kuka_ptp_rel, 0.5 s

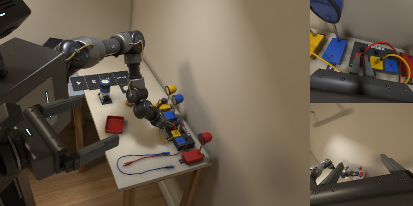R joints 150 59 -111 144 -11 -11 -46, 386 -94 679, 47 88 -7, 88 -47 1, 110. L joints 46 79 -112 107 23 -59 114, 387 624 56, 55 54 -64, 70 -72 0, 11. Torso joints 833. Base. Camera 579 -396 1022, -21 74 -63, 92 36 12

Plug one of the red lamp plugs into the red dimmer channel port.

R: PTP_REL {A1 -0.22, A2 -0.62, A3 0.01, A4 -0.27, A5 0.11, A6 -0.27, A7 0.02}
L: PTP_REL {A1 -1.20, A2 -1.74, A3 -0.13, A4 -2.61, A5 0.47, A6 0.87, A7 1.01}
L: GRIP(0.0)
